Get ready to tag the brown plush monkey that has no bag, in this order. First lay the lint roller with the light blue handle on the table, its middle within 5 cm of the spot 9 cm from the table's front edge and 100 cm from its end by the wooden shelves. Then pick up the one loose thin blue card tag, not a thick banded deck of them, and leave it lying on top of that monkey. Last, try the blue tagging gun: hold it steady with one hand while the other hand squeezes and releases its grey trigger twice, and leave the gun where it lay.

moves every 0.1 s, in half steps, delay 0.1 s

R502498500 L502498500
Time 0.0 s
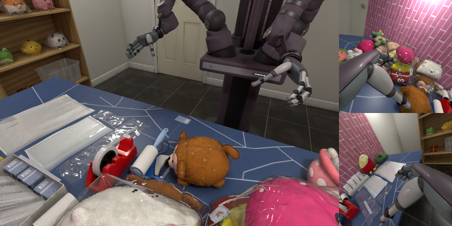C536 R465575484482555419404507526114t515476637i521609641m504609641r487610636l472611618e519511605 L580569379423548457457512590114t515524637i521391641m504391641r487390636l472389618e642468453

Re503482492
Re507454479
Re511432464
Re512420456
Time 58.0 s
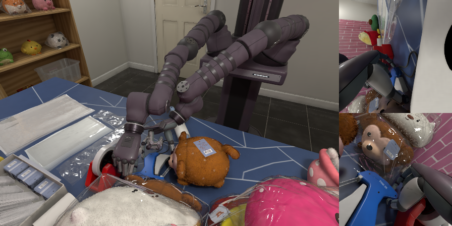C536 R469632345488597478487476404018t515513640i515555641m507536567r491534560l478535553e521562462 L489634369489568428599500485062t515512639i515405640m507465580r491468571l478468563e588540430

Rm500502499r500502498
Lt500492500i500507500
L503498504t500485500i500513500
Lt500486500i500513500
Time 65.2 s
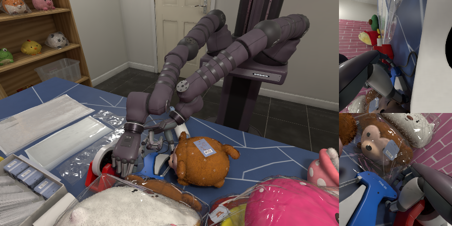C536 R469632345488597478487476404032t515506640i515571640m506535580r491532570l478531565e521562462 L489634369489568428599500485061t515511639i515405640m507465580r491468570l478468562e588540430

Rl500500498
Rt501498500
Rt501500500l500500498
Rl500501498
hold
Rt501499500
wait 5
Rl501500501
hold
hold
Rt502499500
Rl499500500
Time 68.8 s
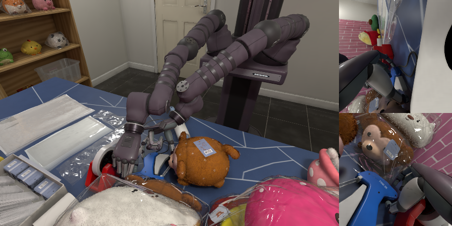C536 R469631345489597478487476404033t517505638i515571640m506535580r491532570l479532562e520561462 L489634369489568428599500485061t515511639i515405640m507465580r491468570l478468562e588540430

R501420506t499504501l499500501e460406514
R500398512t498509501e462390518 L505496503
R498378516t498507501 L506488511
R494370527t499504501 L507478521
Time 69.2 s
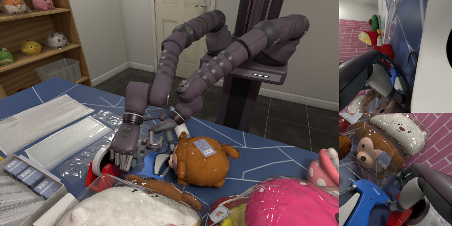C536 R469617345488597477487476404026t515512639i515571640m506535580r491532570l478532563e514544464 L489634369489568428599500485061t515511639i515405640m507465580r491468570l478468562e588539430

R485376551 L510462539
R475392578 L512446555e523442491
R466414602 L519434574
R458432617 L527428591
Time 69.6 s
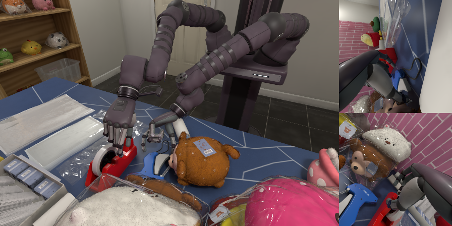C536 R465599355488597477487475404025t515513640i515571640m506535580r491532570l478532563e508522474 L491627376489568428599500485061t515511639i515405640m507465580r491468570l478468562e591531428

R457444623 L535430604
R455448624 L542434609e535418501
R458450617 L544442605
R463454608 L544450597
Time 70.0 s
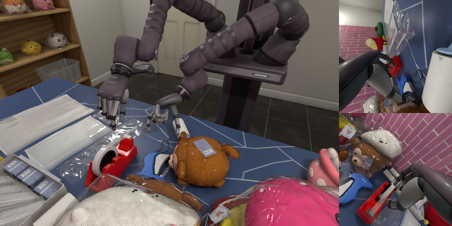C536 R457591374488597477486475404025t515513640i515571640m506535580r491532570l478532563e502506489 L496616393489568428599500485061t515511639i515405640m507465580r491468570l478468562e597517429

R469462591 L538458583
R474468574 L530464568
R485478549 L522476543
L514488524
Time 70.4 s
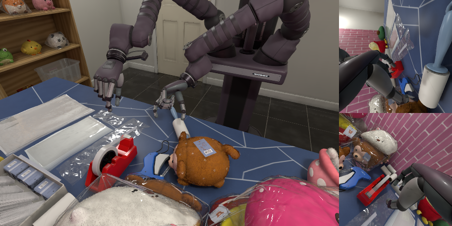C536 R452585387488597477486475404025t515513640i515571640m506535580r491532570l478532563e498501501 L501610404489568428599500485061t515511639i515405640m507465580r491468570l478468562e599509431

hold
L503498504
hold
hold
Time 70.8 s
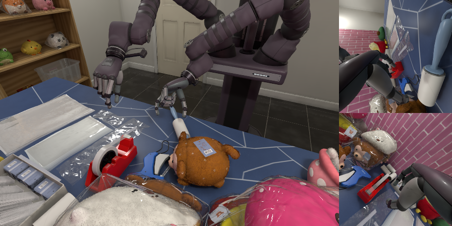C536 R452585388488597477487476404025t515513640i515571640m506535580r491532570l478532563e498500502 L502610406489568428599500485061t515511639i515405640m507465580r491468570l478468562e600508431

hold
hold
L502498500
R504496501
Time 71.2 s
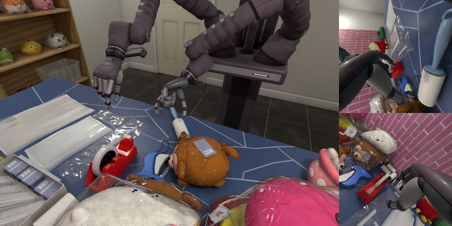C536 R452585388488597477487476404025t515513640i515571640m506535580r491532570l478532563e498500502 L501610406489568428599500485061t515511639i515405640m507465580r491468570l478468562e599508431

hold
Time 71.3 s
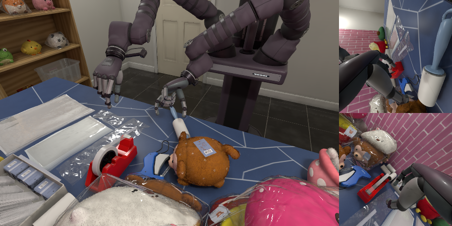C536 R452585388488597477487476404025t515513640i515571640m506535580r491532570l478532563e498500502 L501610405489568428599500485061t515511639i515405640m507465580r491468570l478468562e599508431

hold
hold
hold
hold
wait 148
done
